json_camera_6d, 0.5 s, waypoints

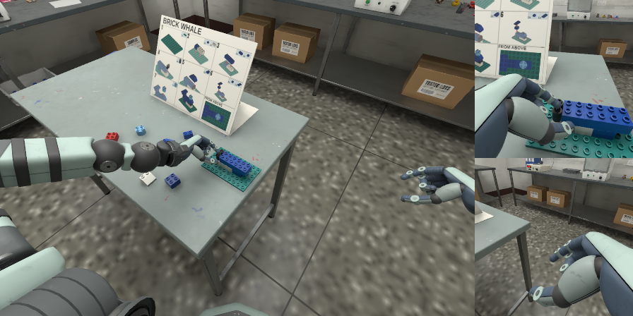R 348 59 447, -64 22 74, 43 -69 58, 28, tips 12 11 104, 13 67 106, 5 37 62, -8 34 55. L -62 -6 627, 76 44 47, -7 78 -62, 14, tips 13 -20 105, 13 -58 106, 5 -36 62, -8 -33 55. Base. Camera 1331, 0 -65 -76
{"right": {"position": [0.348, 0.059, 0.447], "rotation": [-0.636, -0.690, -0.346, 0.432, -0.689, 0.582], "gripper": 0.028, "thumb": [0.012, 0.011, 0.104], "index": [0.013, 0.067, 0.106], "middle": [0.005, 0.037, 0.062], "ring": [-0.008, 0.034, 0.055]}, "left": {"position": [-0.062, -0.006, 0.627], "rotation": [0.644, -0.441, -0.626, -0.066, 0.782, -0.619], "gripper": 0.014, "thumb": [0.013, -0.020, 0.105], "index": [0.013, -0.058, 0.106], "middle": [0.005, -0.036, 0.062], "ring": [-0.008, -0.033, 0.055]}, "base": [0.000, 0.000, 0.000]}

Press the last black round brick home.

{"right": {"position": [0.348, 0.059, 0.447], "rotation": [-0.635, -0.690, -0.346, 0.431, -0.689, 0.582], "gripper": 0.028, "thumb": [0.012, 0.011, 0.104], "index": [0.012, 0.068, 0.105], "middle": [0.005, 0.037, 0.062], "ring": [-0.008, 0.034, 0.055]}, "left": {"position": [-0.063, -0.011, 0.621], "rotation": [0.646, -0.449, -0.618, -0.057, 0.778, -0.625], "gripper": 0.022, "thumb": [0.012, -0.014, 0.105], "index": [0.011, -0.066, 0.105], "middle": [0.005, -0.037, 0.062], "ring": [-0.008, -0.033, 0.055]}, "base": [0.000, 0.000, 0.000]}
